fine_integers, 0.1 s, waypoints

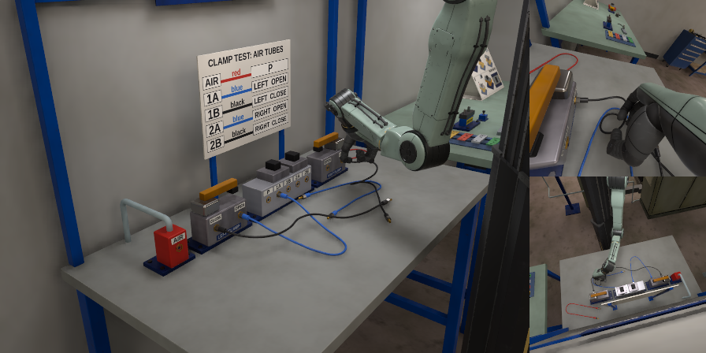R 250 -461 93, 22 -14 -97, -88 -45 -13, 10, tips 22 36 129, 24 77 131, 8 52 89, -13 48 80. Base. Camera 407 1104 689, 9 -92 -38, -100 -8 -2
25023,-46102,9332,26408,-16460,4103,963,2226,3573,12885,2364,7667,13089,778,5227,8932,-1328,4834,7998,0,0,0

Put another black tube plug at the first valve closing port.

22692,-42285,8332,23286,-20081,4412,975,2229,3558,12892,2333,7596,13078,773,5323,8954,-1329,4903,7986,70,0,-7
